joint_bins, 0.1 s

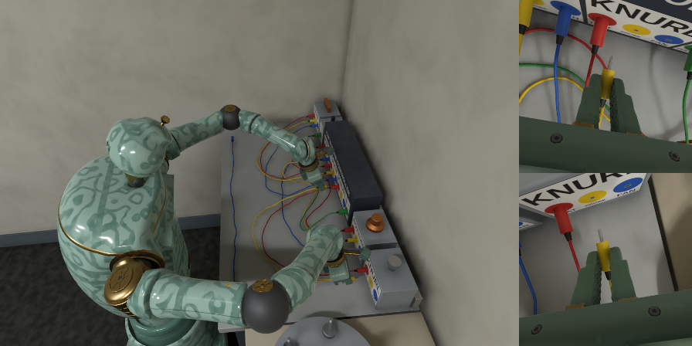R joints 120 29 -125 90 -116 67 -124, 636 -197 79, 38 -7 -92, -18 -98 1, 11. L joints 105 30 -102 77 99 -76 69, 677 182 81, 38 -2 -92, -6 -100 0, 11. Torso joints 238. Base. Camera 354 -653 989, 8 73 -68, 98 -17 -7

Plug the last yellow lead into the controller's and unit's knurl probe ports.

123 126 129 121 129 124 125 0 123 121 129 117 126 131 122 0 128 128 128 128
